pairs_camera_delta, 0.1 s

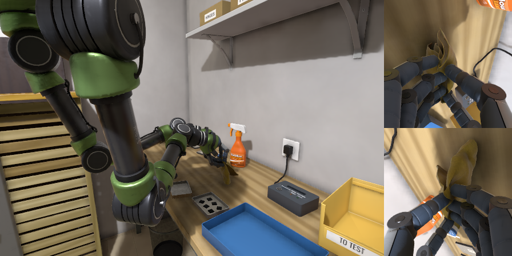R 134 144 892, 54 70 47, -80 59 3, 0, tips 0 -6 144, 12 12 145, -12 6 147. L 126 133 942, 61 78 12, 79 -62 2, 1, tips 0 5 145, 12 -20 146, -12 -7 148. Camera 1237, -2 -98 -22

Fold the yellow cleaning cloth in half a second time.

R: position x=-3 y=-11 z=+1 rotation rx=-2.1 ry=-2.2 rz=+10.2 thumb thumb_x=+0 thumb_y=+8 thumb_z=-4 index index_x=+0 index_y=-1 index_z=-1 middle middle_x=+0 middle_y=-10 middle_z=-4 | L: position x=-3 y=-11 z=+2 rotation rx=-2.1 ry=-2.7 rz=+10.0 grip=-1 thumb thumb_x=+0 thumb_y=-4 thumb_z=-2 index index_x=+0 index_y=+0 index_z=+0 middle middle_x=+0 middle_y=+8 middle_z=-3
